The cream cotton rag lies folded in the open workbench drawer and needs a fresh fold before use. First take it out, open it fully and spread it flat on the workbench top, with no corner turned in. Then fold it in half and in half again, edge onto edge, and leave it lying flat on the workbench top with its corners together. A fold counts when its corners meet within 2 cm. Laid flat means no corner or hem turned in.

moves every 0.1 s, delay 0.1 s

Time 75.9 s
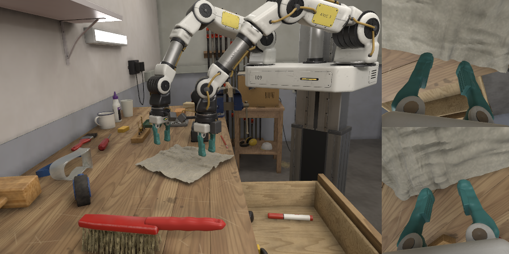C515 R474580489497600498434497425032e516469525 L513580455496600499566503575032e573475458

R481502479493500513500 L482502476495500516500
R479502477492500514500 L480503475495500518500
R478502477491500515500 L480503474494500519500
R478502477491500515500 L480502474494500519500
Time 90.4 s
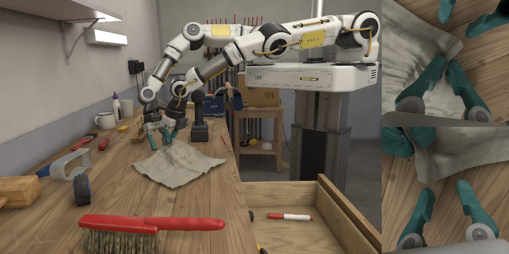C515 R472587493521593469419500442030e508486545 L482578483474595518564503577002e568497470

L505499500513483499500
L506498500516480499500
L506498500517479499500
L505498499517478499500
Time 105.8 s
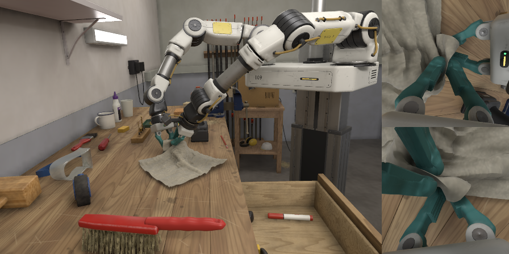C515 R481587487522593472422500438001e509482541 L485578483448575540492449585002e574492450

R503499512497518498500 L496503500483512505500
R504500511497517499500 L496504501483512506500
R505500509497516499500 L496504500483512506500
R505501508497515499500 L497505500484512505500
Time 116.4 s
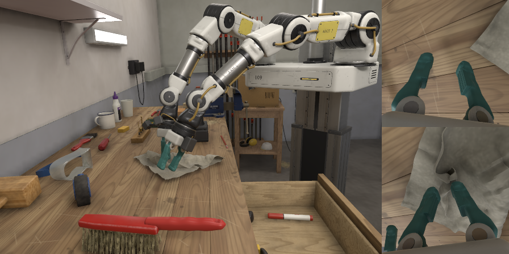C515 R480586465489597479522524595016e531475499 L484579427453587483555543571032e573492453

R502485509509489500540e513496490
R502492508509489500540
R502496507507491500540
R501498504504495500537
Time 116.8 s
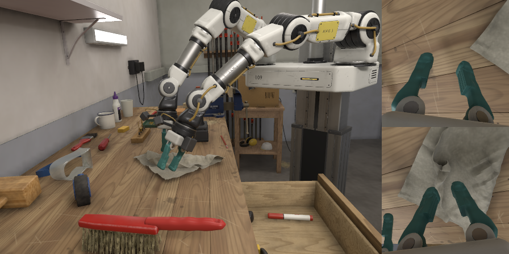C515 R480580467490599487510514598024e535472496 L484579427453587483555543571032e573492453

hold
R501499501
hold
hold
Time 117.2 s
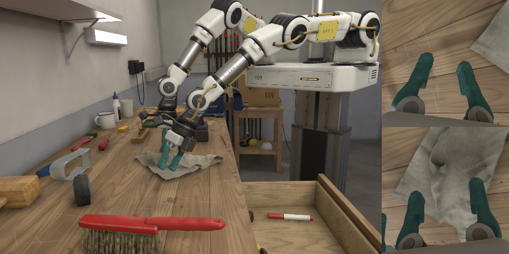C515 R480580468491599490506511599061e536472496 L484579427453587483555543571032e573492453

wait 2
R501499501500496502462
R501499501500491503500
R501499502500483505500
R501499502500476507500
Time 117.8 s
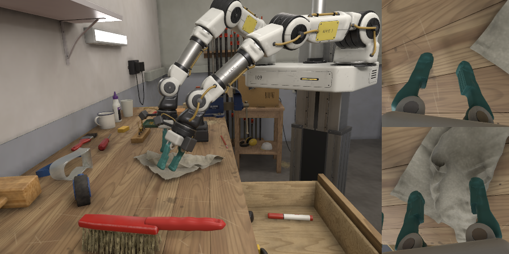C515 R480580468489599489500511599061e536471496 L484579427453587483555543571032e573492453

R500498502500468510500
R500498503500462512500
R500498503500459513500
R500499503501458513500
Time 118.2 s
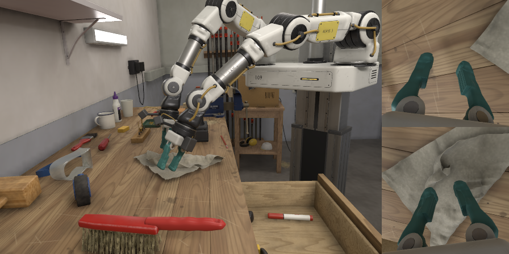C515 R479580469482597482457508590023e532467502 L484579427453587483555543571032e573492453

R500499503501457514500
R500500502502457515500
R500500501502458516500
R500501501503459517500
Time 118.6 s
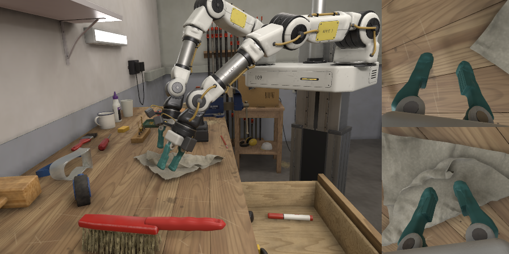C515 R479580470477593471413494549023e523465514 L484579428453587483555543571032e573492453

R500501501504460518500
R500503501504460519500
R499503500505460521500
R499503500505461522500
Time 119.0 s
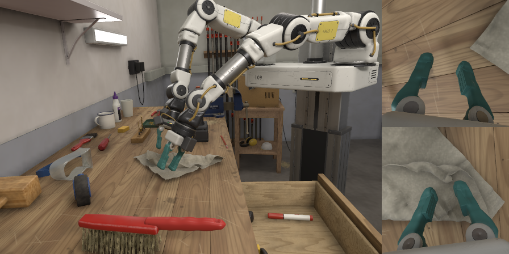C515 R478581470474588460405469493023e517468523 L484579428453587483555543571032e573492453

R500503499505462522500
R500504499504464521500
R500503500504469519500
R500502500503474515500
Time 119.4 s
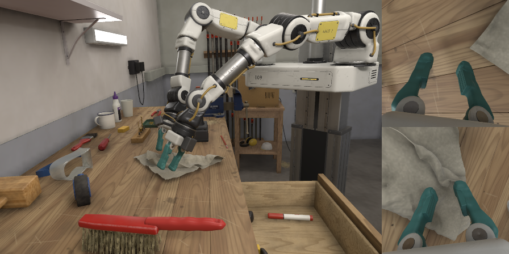C515 R477583470472582450436445446023e514472529 L484579428453587483555543571032e573492453

R501501499503481511500
R501501500501488507500
R501500500500494504500
R501499500
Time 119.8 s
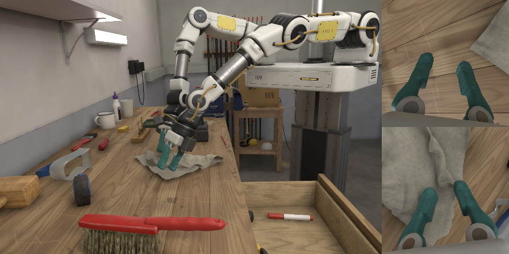C515 R477584470474579445465439429023e512474532 L484579428453587483555543571032e573492453

hold
hold
hold
R499500501504502497494
R496502502507504494500
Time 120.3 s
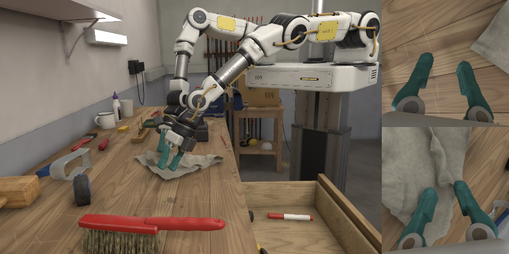C515 R477584470474579444466439429023e512475532 L484579428453587483555543571032e573492453

R492504502512507489500
R490506503516509486500
R491508503516509486500
R493509501514508488500e501517484
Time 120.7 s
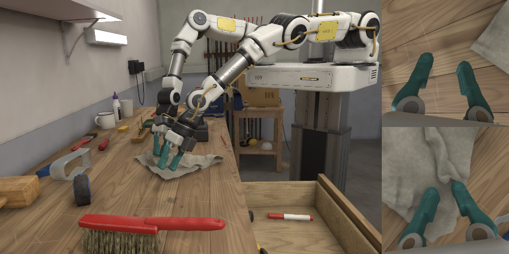C515 R473586471482591463451459423017e512477531 L484579428453587483555543571032e573492453

R499510498509505492500
R504509495
R507506494
R508502494
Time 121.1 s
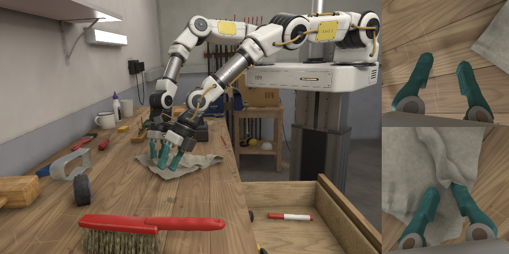C515 R472591470489596474443472423017e512483525 L484579427453587483555543571032e573492453

R506500496
hold
hold
hold
R503499500 L504499505502496500513
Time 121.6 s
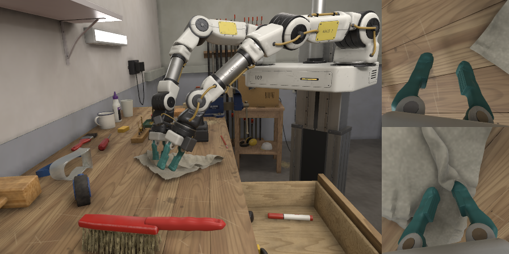C515 R474591468489596474443472423017e513483524 L484579428453587483555543571032e573492453

R505499499 L508499510505492500500
R505499498 L512498518508486500500
R504499497500500500492 L516498524511481500500
R503499498500500500492 L518498528513478500500
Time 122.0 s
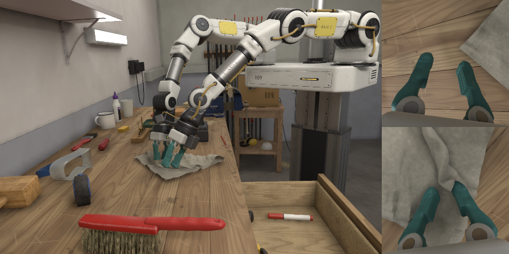C515 R475591468488596474443472423017e513482523 L487579433455588484544537582038e572488455

R502499500500500500492 L519499529514476500500
R502499500 L519499530514475500500
L518500531513475500500
R502497500500500500495 L516501531512475500500
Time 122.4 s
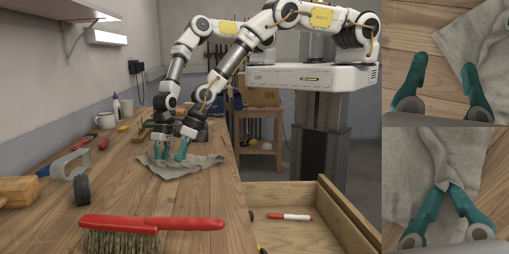C515 R475591468489596474443472423007e513483523 L493579445459590486512520597045e571479462

R501496500 L513503532512475499500
R500496499500498499500 L510507532511475498500
R500495497500496496500 L506510531509475497500
R498494496499495493500 L504514525506480498500
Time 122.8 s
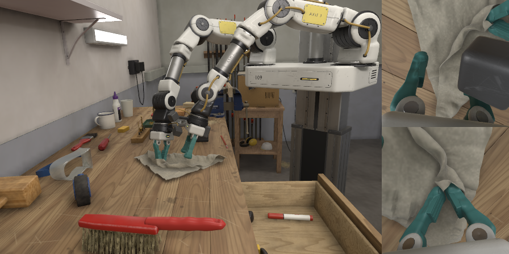C515 R475590467490596474444473422001e513482523 L497581458465593487477504597045e570476473

R497492496499494492500 L503518518504486499500
R498493497499494492500 L503519509502493499500
R500494497500495494500 L502517502501498500500
R501496498 L502512499
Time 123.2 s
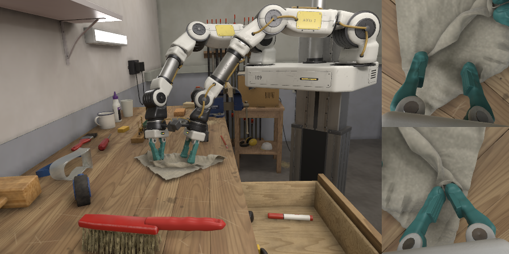C515 R474588466503596473448478418001e511488527 L497589464469594486460500592045e568483480

R501498499500499499500 L502508499
hold
hold
hold
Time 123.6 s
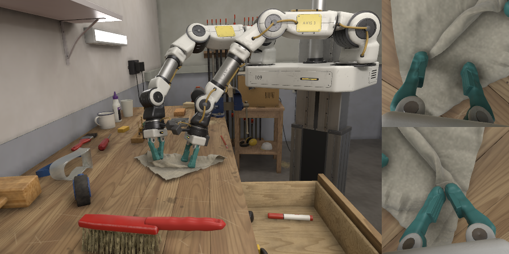C515 R474587465506596473449479417001e511489527 L497592464468594486460500592045e567486480

hold
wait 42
R501498496498497503500 L501501500
R500497492497495506500
R499497489495493509500
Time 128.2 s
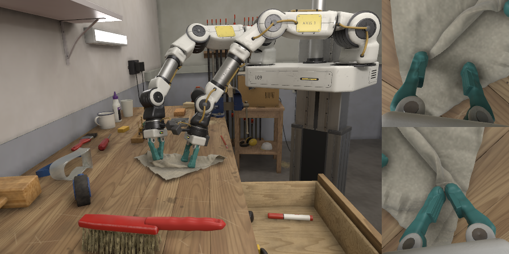C515 R473587465505596472450478416001e511489528 L497592464468594486460500592045e567486480

R497498487495492511500
R496499488495492511500
R496501489496492511500
R496503491498493511500
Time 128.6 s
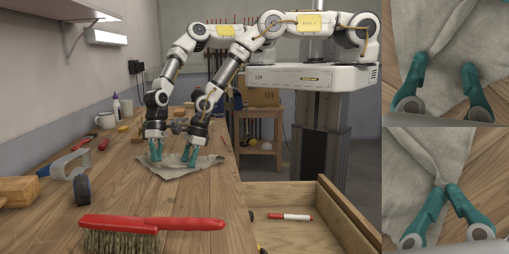C515 R472587460495594465463466413001e511488527 L497592464468594486460500592045e567486480

R497503492498495509500
R499501496499497505500
hold
R501498500500500501500
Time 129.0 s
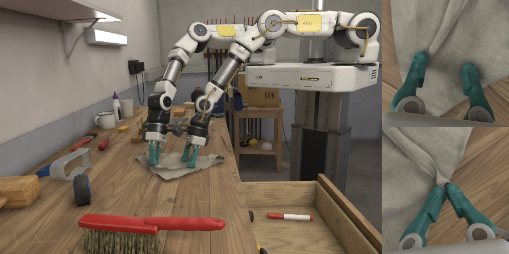C515 R471588457487591462474460412001e512489525 L497592464468594486460500592045e567486480

hold
hold
hold
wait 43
R500500497499502498500
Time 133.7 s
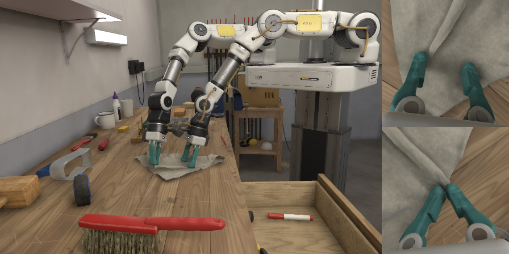C515 R471588457487591461474459412001e512488525 L497592464468594486460500592045e567486480

R499501495498504495500
R499501493498506491500
R499501492498508490500
R499501492498507491500
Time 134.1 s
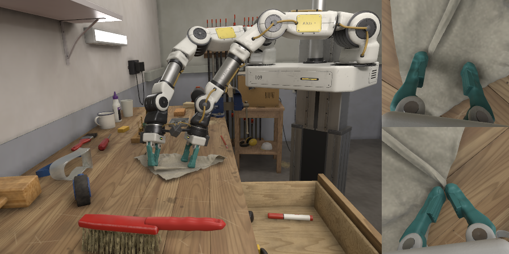C515 R470589455493592461465461415001e512492525 L497592464468594486460500592045e567486480

R500501493498506493500
hold
R500499499
hold
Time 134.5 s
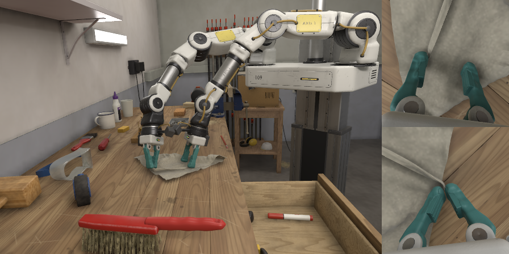C515 R470590453497591459456462418001e512497524 L497592464468594486460500592045e567486480

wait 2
R504495502504500500500
R506491503507501499523
R507489503506501499500
R507490503
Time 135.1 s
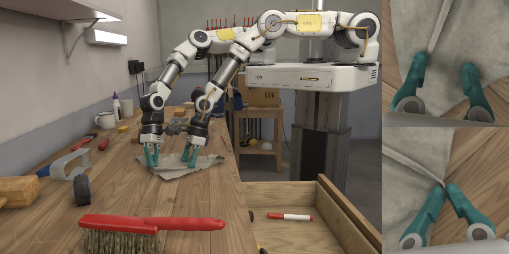C515 R470588453498593464456466417001e512495523 L497592464468594486460500592045e567486480

R503491503 L501499500
R498492502 L501497500
R496492504 L501494500
R497491508500500500516 L502491500500500500515
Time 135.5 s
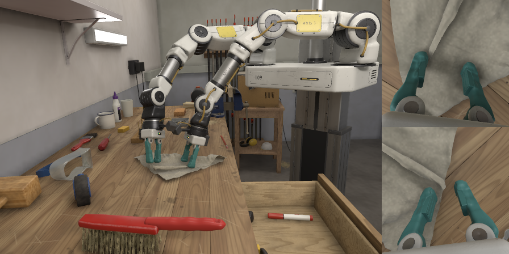C515 R471585454498594466455468416024e512491523 L497592464469594486460500592045e567486480

R500490516499502501500 L503486501
R503490523498504501500 L504483502
R505493522497504501500 L503485502
R506498515498504500500 L503490501
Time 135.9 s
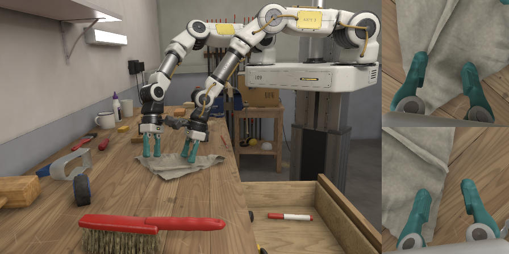C515 R470581460496593464453467418040e511485528 L498587465469594486460500592045e568481480

R504500507 L502495500
R503500502500501500500
R502499500
hold
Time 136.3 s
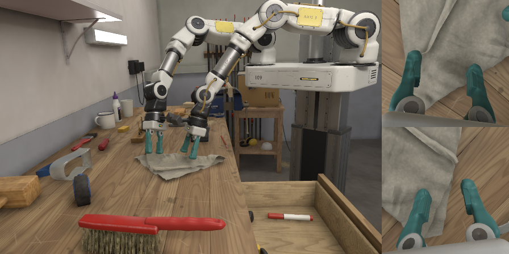C515 R471581464495593463450465421040e510482532 L498584465469594486460500592060e568479480

hold
hold
hold
R502500499500504499472 L500505501500500501472
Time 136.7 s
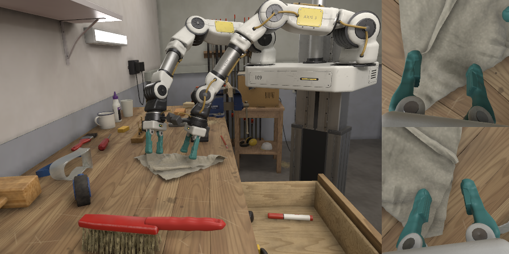C515 R471581465495593463450465421040e510482532 L498584465469594486460500592060e568479481

R503501498500509497500 L499511502500500502500
R505502496500516494500 L499514503499500502500
R506503495500522491500 L500513503499500502500
R507504495499526489500 L500510502
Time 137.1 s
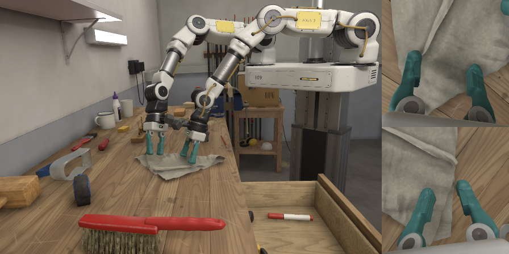C515 R472582464494593464436469430017e511482530 L497589466467593486460500592060e568483481

R507504495499529489500 L501507500
R507504494500530489500 L501503500500500501500
R507504494500529489500
R507504494500527489500
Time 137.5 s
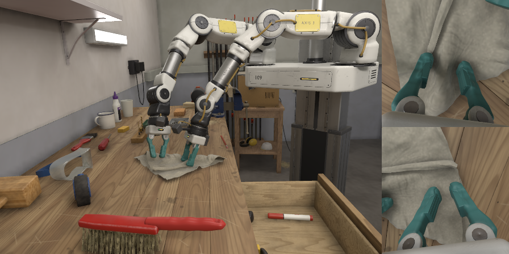C515 R474584461495594466409481462012e513481524 L497592466466593485460500592032e567486482

R506505495500523491500
R504509493500515494500
R503511492500507497500
R501509492
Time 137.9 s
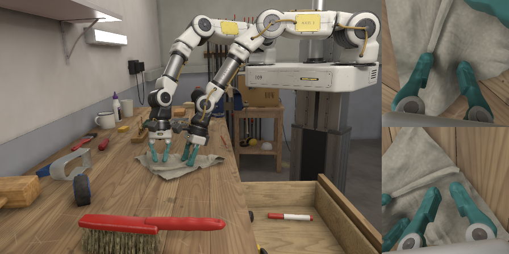C515 R476588459497595468401493489012e514483520 L497592466466593485460500592032e567486482

R502506491
R501503490
R501502490
R501501491
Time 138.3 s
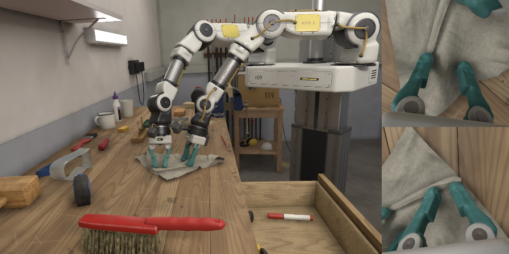C515 R476590455497595468401493489012e515488517 L497592466466593485460500592032e568486482

R501501492
R501501491
R502502491
R502502492
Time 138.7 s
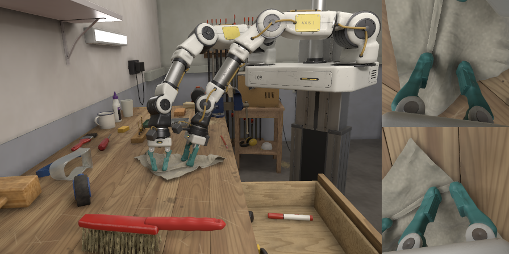C515 R476591451497595468401493489012e516491514 L497592466466593485460500592032e568486482

R501502492
R501501491
R501501491
R501501490
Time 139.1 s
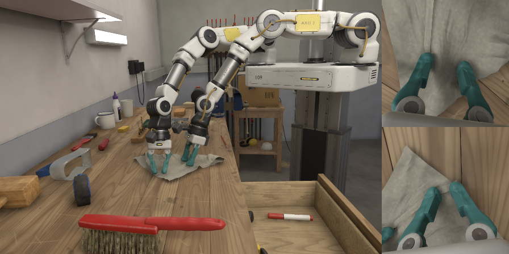C515 R476592448497595468401493489012e518494512 L497592466466593485460500592032e567486482

R501499491500501501518
R501494494
R501487500
R500481511 L502495500
